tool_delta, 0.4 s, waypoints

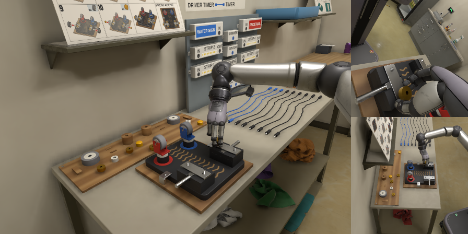R 114 349 613, 1 100 1, -37 2 -93, 29, tips 13 19 104, 20 60 105, 5 61 105, -8 34 55. Base. Camera 426, -2 40 92, 100 5 0

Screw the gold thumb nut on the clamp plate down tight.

R498502499499498381491t500503500i500495500m501495500r500500500 B500500500
